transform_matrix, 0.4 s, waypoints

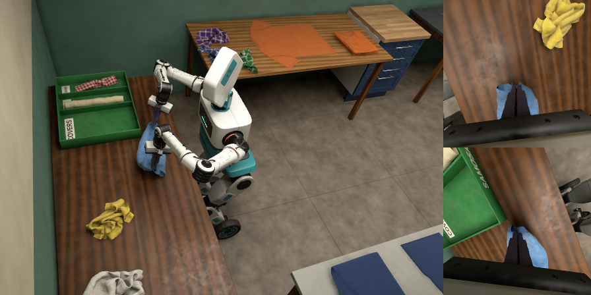R 392 -168 149, 27 0 -96, -79 58 -22, 1. L 459 122 133, 19 0 -98, 98 -11 19, 2. Base. Camera 686 1254 1606, -31 -59 -74, -93 34 12
right matrix: -0.559 -0.785 0.267 0.392 -0.815 0.580 0.001 -0.168 -0.156 -0.217 -0.964 0.149; gripper: 0.001
left matrix: 0.105 0.976 0.193 0.459 0.994 -0.106 -0.001 0.122 0.019 0.192 -0.981 0.133; gripper: 0.002
base: 0.000 0.000 0.000

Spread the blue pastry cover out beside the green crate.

right matrix: -0.598 -0.704 0.384 0.407 -0.756 0.655 0.024 -0.163 -0.268 -0.275 -0.923 0.205; gripper: 0.000
left matrix: 0.086 0.944 0.320 0.460 0.996 -0.089 -0.005 0.128 0.024 0.319 -0.947 0.192; gripper: 0.000
